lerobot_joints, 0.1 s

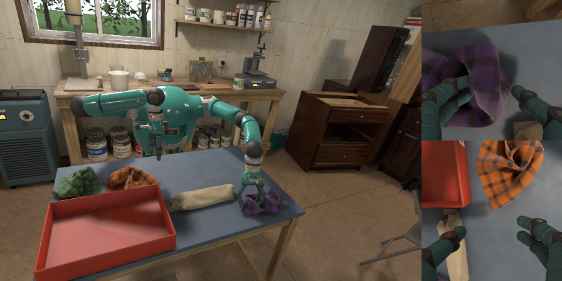R joints 130 72 -68 107 107 -102 -113, 489 -171 174, 9 -1 -100, -100 -1 -9, 70, tips 0 -44 146, 12 42 147, -12 43 147. L joints 123 42 -87 45 -83 76 -70, 745 164 29, 23 -3 -97, -15 -99 0, 54, tips 0 36 146, 12 -35 147, -12 -35 147. Torso joints 323. Base. Camera 1330 -352 689, -79 40 -46, 40 91 11
{"right_j1.pos": 130.4, "right_j2.pos": 71.9, "right_j3.pos": -67.7, "right_j4.pos": 107.4, "right_j5.pos": 107.1, "right_j6.pos": -101.7, "right_j7.pos": -113.0, "right_grip.pos": 55, "right_thumb_x.pos": 0.0, "right_thumb_y.pos": -44.2, "right_thumb_z.pos": 145.8, "right_index_x.pos": 11.5, "right_index_y.pos": 42.3, "right_index_z.pos": 146.9, "right_middle_x.pos": -11.5, "right_middle_y.pos": 42.9, "right_middle_z.pos": 146.5, "left_j1.pos": 123.4, "left_j2.pos": 42.5, "left_j3.pos": -86.6, "left_j4.pos": 44.6, "left_j5.pos": -83.1, "left_j6.pos": 75.8, "left_j7.pos": -69.6, "left_grip.pos": 43, "left_thumb_x.pos": 0.0, "left_thumb_y.pos": 36.0, "left_thumb_z.pos": 145.8, "left_index_x.pos": 11.5, "left_index_y.pos": -34.8, "left_index_z.pos": 146.9, "left_middle_x.pos": -11.5, "left_middle_y.pos": -35.1, "left_middle_z.pos": 146.8, "t1.pos": 323.3, "forward.pos": 0.0, "left.pos": 0.0, "turn_left.pos": 0.0}

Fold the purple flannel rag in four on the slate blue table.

{"right_j1.pos": 130.4, "right_j2.pos": 71.9, "right_j3.pos": -67.7, "right_j4.pos": 107.3, "right_j5.pos": 107.1, "right_j6.pos": -101.7, "right_j7.pos": -113.0, "right_grip.pos": 56, "right_thumb_x.pos": 0.0, "right_thumb_y.pos": -43.7, "right_thumb_z.pos": 145.8, "right_index_x.pos": 11.5, "right_index_y.pos": 41.9, "right_index_z.pos": 146.9, "right_middle_x.pos": -11.5, "right_middle_y.pos": 42.6, "right_middle_z.pos": 146.5, "left_j1.pos": 122.9, "left_j2.pos": 42.1, "left_j3.pos": -86.7, "left_j4.pos": 44.2, "left_j5.pos": -83.2, "left_j6.pos": 75.3, "left_j7.pos": -69.7, "left_grip.pos": 43, "left_thumb_x.pos": 0.0, "left_thumb_y.pos": 36.3, "left_thumb_z.pos": 145.8, "left_index_x.pos": 11.5, "left_index_y.pos": -35.1, "left_index_z.pos": 147.0, "left_middle_x.pos": -11.5, "left_middle_y.pos": -35.1, "left_middle_z.pos": 146.9, "t1.pos": 323.3, "forward.pos": -0.1, "left.pos": 0.0, "turn_left.pos": 0.0}
